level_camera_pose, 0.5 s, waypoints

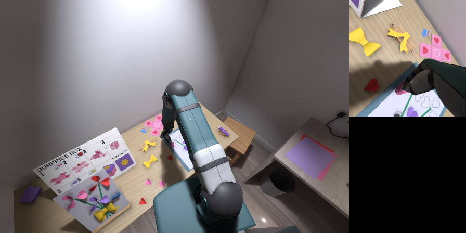R -32 906 499, 41 84 -37, -59 55 60, 0, tips 15 42 124, 16 54 125, 7 44 63. Base. Camera 962, 0 78 63, 100 0 0
R492727375541584463441555560000t500500500i500500500m500500500 B500500500

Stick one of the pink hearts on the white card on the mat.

R494727380549584477429554544000t501508498i501493498
